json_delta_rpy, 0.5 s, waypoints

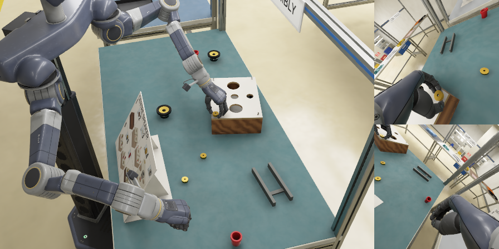R 589 -401 1063, 0 0 -100, 77 64 0, 0, tips 15 43 124, 24 50 125, 6 51 125, -10 41 60, -21 41 55. L 520 229 935, 0 0 -100, -98 20 0, 26, tips 15 -26 124, 24 -67 125, 6 -68 125, -10 -41 66, -22 -39 59. Base. Camera 858 -915 2012, -28 67 -69, 94 34 -5

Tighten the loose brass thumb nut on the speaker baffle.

{"right": {"position": {"x": 0.3, "y": -0.6, "z": -0.6}, "thumb": {"thumb_x": -0.2, "thumb_y": 3.0, "thumb_z": -1.0}, "index": {"index_x": -1.5, "index_y": -2.6, "index_z": -0.7}, "middle": {"middle_x": -0.4, "middle_y": -1.7, "middle_z": -1.2}, "ring": {"ring_x": -0.1, "ring_y": 0.1, "ring_z": -0.2}, "little": {"little_x": 0.3, "little_y": 0.0, "little_z": 0.2}}, "left": {"position": {"x": 1.4, "y": -0.6, "z": 0.2}, "rotation": {"roll": -0.2, "pitch": -0.5, "yaw": 56.0}, "thumb": {"thumb_x": 0.7, "thumb_y": 0.7, "thumb_z": 0.5}, "middle": {"middle_x": 0.0, "middle_y": 0.2, "middle_z": 0.0}, "ring": {"ring_x": 0.0, "ring_y": 0.0, "ring_z": 0.1}, "little": {"little_x": 0.1, "little_y": 0.0, "little_z": 0.1}}}
